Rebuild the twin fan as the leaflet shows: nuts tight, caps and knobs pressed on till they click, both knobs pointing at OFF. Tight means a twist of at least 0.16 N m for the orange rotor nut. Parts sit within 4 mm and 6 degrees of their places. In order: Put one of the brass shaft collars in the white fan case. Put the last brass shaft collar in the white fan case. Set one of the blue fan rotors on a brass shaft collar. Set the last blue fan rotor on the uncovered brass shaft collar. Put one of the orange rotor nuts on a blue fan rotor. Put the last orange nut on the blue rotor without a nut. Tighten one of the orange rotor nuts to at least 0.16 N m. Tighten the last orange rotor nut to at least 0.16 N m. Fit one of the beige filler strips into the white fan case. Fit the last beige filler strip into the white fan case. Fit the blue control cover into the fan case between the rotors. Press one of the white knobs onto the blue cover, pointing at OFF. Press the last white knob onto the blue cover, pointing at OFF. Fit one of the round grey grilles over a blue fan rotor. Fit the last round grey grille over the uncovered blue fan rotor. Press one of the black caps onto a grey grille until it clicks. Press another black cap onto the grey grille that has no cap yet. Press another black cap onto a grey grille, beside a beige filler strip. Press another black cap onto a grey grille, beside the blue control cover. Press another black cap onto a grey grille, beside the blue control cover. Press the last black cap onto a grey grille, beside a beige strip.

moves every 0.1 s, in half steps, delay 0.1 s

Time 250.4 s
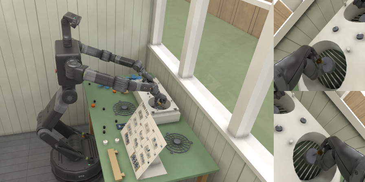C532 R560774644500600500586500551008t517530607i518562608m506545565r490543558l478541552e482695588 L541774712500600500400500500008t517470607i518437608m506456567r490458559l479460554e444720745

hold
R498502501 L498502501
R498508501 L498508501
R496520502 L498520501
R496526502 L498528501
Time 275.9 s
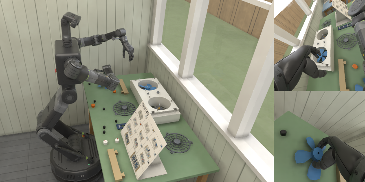C532 R444787744500600500491500600060t515509625i524584625m506584625r490540566l479540560e465729645 L492716729500600500429500570058t515490625i524417626m506417625r490460566l478460559e419701785

Re494510500
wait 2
R499498498
hold
Rt500504500i500495500m500495500
R497496499
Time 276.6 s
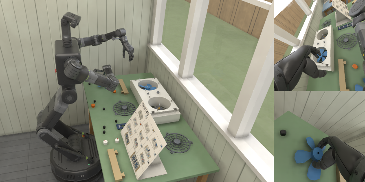C532 R444787744500600500491500600060t515509625i524584625m506584625r490540566l479540560e464730644 L492716729500600500429500570058t515490625i524417626m506417625r490460566l478460559e419701785

Rt500504500i500495500m500495500
Rt500504500i500495500m500495500
Rt500504500i500495500m500495500
Rt500504500i500495500m500495500
Rt500504500i500495500m500495500
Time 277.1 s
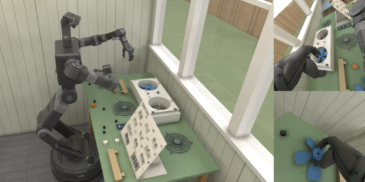C532 R444787745500600500491500600045t515516625i524576625m506575625r490540566l479540560e464730644 L492716729500600500429500570058t515490625i524417626m506417625r490460566l478460559e419701785

Rt500505500i500495500m500495500
Rt500501500i500499500m500499500
Rt500509498i500496499m500497498r500500499l500500499
Rt501518496i499492498m500493497r500500497l500500497
Rt502524494i499489497m500489496
R499492498t502523495r500500497l501500497
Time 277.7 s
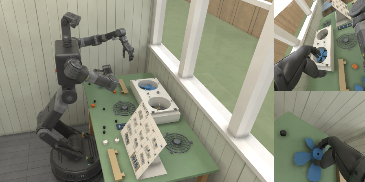C532 R444787745500600500491500600040t515518624i524573625m506572625r490540565l479540558e464730644 L492716729500600500429500570058t515490625i524417626m506417625r490460566l478460559e419701785

R500484496t502523495i498488498m500488497r500500497
R509468490500502500500r500500497l501501498
R521454478500508500500r500500497l500500498
R539440464500514500500
R555434449500520500500i499488497r500501497l500500498
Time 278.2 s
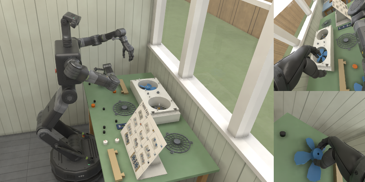C532 R446782743500600500493500600039t515518624i524572626m506572625r490540560l479540554e466728642 L492716729500600500429500570058t515490625i524417626m506417625r490460566l478460559e419701785

R572436435500524500500
R582438427500528500500
R587440422500530500500r499501499l500501499
R589440422500532500500e531466424
R589444422498530501500
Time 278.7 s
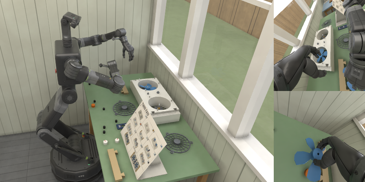C532 R464767727500600500515500599039t515518624i524572625m507572625r490541557l479540552e475723626 L492716729500600500429500570058t515490625i524417626m506417625r490460566l478460559e419701785

R589446422498530501500r500501499l500501499
R590452419498532501500
R592462418500532500500
R594474415500532500500
R596486414500534500500
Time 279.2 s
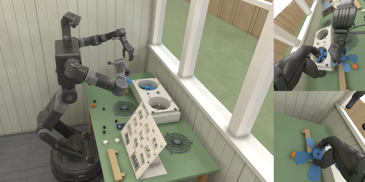C532 R486755708500600500541500591039t515518624i524572625m507572625r490542556l478542551e480716607 L492716729500600500429500570058t515490625i524417626m506417625r490460566l478460559e418701785

R598492413500534500500e497484436
R598498413499534498500e495484441
R598496413499534498500e493486447
R597498412500534500500e491490454
R597498412500534500500e492490460
